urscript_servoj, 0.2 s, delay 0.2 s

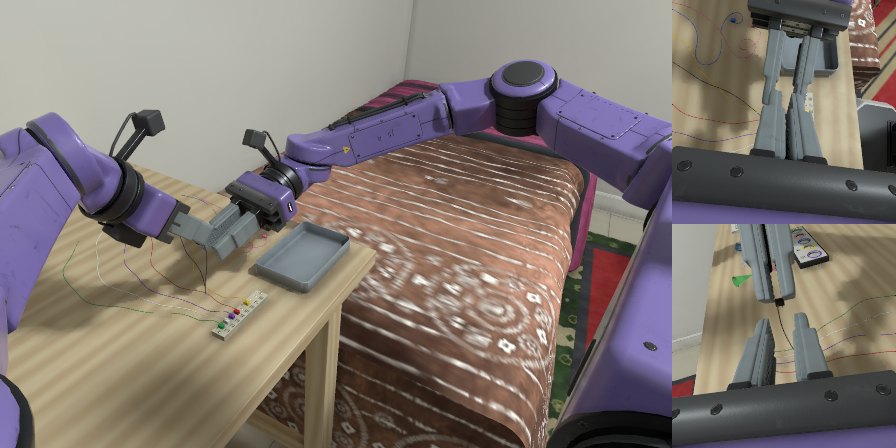R joints 100 26 61 75 24 -51 92, 597 47 100, 0 95 -31, 100 0 0, 21. L joints 106 38 74 79 122 72 -83, 598 72 135, 0 -70 -71, -100 0 0, 7. Torso joints 627. Camera 150 371 486, 50 -67 -54, -78 -62 5
servoj([1.7470, 0.4480, 1.0702, 1.3012, 0.4244, -0.8849, 1.6084]) # right
rq_move(197) # right
servoj([1.8444, 0.6647, 1.2839, 1.3704, 2.1377, 1.2502, -1.4551]) # left
rq_move(236) # left
set_torso([0.627])

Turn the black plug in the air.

servoj([1.9620, 0.3248, 0.8903, 1.2979, 0.3205, -0.8780, 1.8371]) # right
rq_move(211) # right
servoj([1.8453, 0.6639, 1.2841, 1.3709, 2.1376, 1.2498, -1.4528]) # left
rq_move(243) # left
